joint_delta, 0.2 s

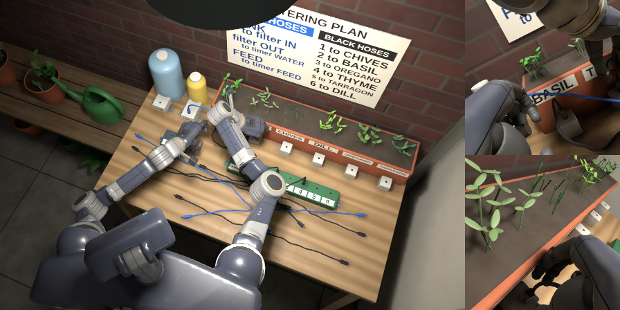R joints 6 73 -67 46 23 -104 116, 659 -187 945, 16 -2 -99, 11 -99 4, 25, tips 15 27 125, 24 67 126, 7 67 125, -10 40 66, -21 39 60. L joints 29 46 -70 94 18 -48 44, 595 -8 967, 33 -35 -87, -88 22 -42, 21, tips 17 -21 106, 17 -69 107, 6 -44 73, -10 -40 65, -21 -39 59. Torso joints 588. Base. Camera -111 -236 2372, 42 7 -91, 14 -99 -2

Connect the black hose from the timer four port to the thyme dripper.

R513521508548509449493500t500500499i500500500m500500500r500500500l500500500 L490532521518528462500497t500498500i500500500m501500500r500500500l500500500 B500500500
